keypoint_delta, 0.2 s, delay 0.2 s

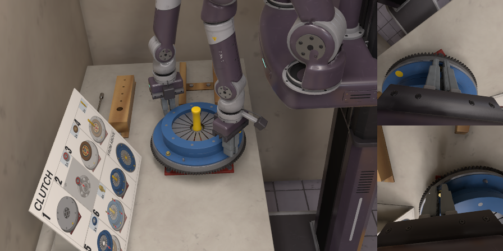R -114 937 1172, 0 100 1, 97 0 26, 10. L 63 939 990, 0 100 1, -68 1 -74, 9. Base. Camera 1023, -4 65 76, 100 6 0

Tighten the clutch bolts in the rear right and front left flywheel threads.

R499501500488499491513499508 L500500500507499507495499494 B500500500
